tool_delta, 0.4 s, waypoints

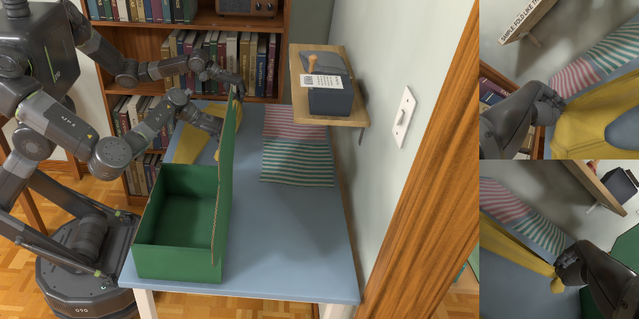R -47 772 1056, 26 96 -3, 96 -27 -12, 0, tips 15 51 120, 20 59 126, 4 57 126, -12 51 122, -28 53 109. L 6 776 1370, 28 96 -1, -96 28 0, 0, tips 16 -52 120, 24 -58 126, 3 -51 124, -12 -49 122, -28 -51 110. Base. Camera 1623, 1 62 78, 100 -1 0

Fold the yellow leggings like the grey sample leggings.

R500518524510500500500t506528481i499474488m501488494r500500500l500500500 L503482523490500497500t505473481i495526488m501508496r500500500l500501500 B500500500
